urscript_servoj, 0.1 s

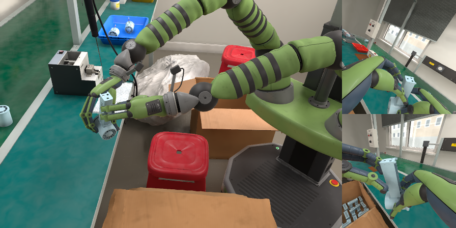R joints -14 41 -33 78 -111 -23 136, 853 -276 149, 28 44 -85, 95 -26 18, 48, tips 15 12 148, 23 75 145, 6 75 145. L joints -34 59 -14 63 -40 -11 96, 849 -236 238, 28 -86 -43, -96 -21 -20, 42, tips 15 -13 146, 23 -70 144, 6 -69 144. Torso joints 300. Camera 1215 375 749, -55 -58 -60, -74 67 4
servoj([-0.2404, 0.7207, -0.5785, 1.3561, -1.9438, -0.3993, 2.3745]) # right
rq_move(151) # right
set_thumb([0.015, 0.012, 0.148]) # right
set_index([0.023, 0.075, 0.145]) # right
set_middle([0.006, 0.075, 0.145]) # right
servoj([-0.5891, 1.0363, -0.2360, 1.0918, -0.7007, -0.1910, 1.6741]) # left
rq_move(165) # left
set_thumb([0.015, -0.013, 0.146]) # left
set_index([0.023, -0.070, 0.144]) # left
set_middle([0.006, -0.069, 0.144]) # left
set_torso([0.300])

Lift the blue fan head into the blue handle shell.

servoj([-0.2401, 0.7200, -0.5781, 1.3645, -1.9352, -0.3832, 2.3742]) # right
rq_move(184) # right
set_thumb([0.017, 0.039, 0.147]) # right
set_index([0.021, 0.051, 0.138]) # right
set_middle([0.006, 0.060, 0.139]) # right
servoj([-0.6058, 0.8967, -0.2821, 1.2795, -0.7194, -0.2550, 1.6847]) # left
set_thumb([0.015, -0.012, 0.146]) # left
set_index([0.023, -0.070, 0.143]) # left
set_torso([0.301])
